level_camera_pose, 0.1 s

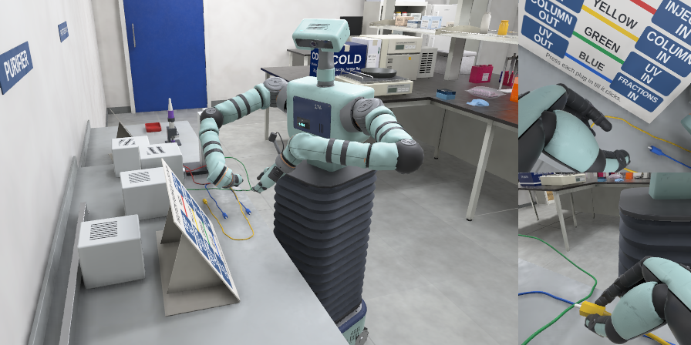R -111 671 1450, -35 69 63, 89 3 46, 3, tips 13 29 104, 13 51 105, 6 37 53. L -3 537 1179, -45 55 71, 42 -57 71, 16, tips 13 -19 104, 13 -59 105, 5 -37 62. Base. Camera 1582, 0 39 92, 100 -1 0
R472668612465569563589503546003t500500500i500500500m500500500 L499634545455555571542443571016t500500500i500500500m500500500 B500500500

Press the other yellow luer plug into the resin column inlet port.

R470665617461565565586501551000t501508498i501492498m500500501 L494643549460555573554450567017t500500501i500499500
